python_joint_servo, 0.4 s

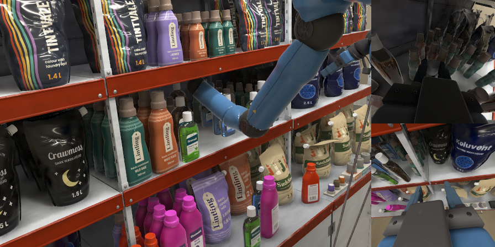R joints 13 16 137 32 -105 -18, 547 -209 569, 72 35 -60, 44 -90 0, 57. L joints 16 32 80 55 -60 -52, 776 252 515, 82 -50 -28, -52 -85 0, 31. Torso joints 819. Base. Camera -627 782 810, 92 -27 -28, -31 -95 -8
right.servo_j([0.232, 0.281, 2.385, 0.553, -1.827, -0.309])
right.gripper.move(0.057)
left.servo_j([0.280, 0.565, 1.399, 0.951, -1.052, -0.903])
left.gripper.move(0.031)
torso.move(0.819)
base.move(0.000, 0.000, 0.000)

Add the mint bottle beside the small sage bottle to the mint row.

right.servo_j([0.233, 0.280, 2.386, 0.554, -1.827, -0.309])
left.servo_j([0.281, 0.575, 1.419, 0.939, -1.069, -0.877])
left.gripper.move(0.020)
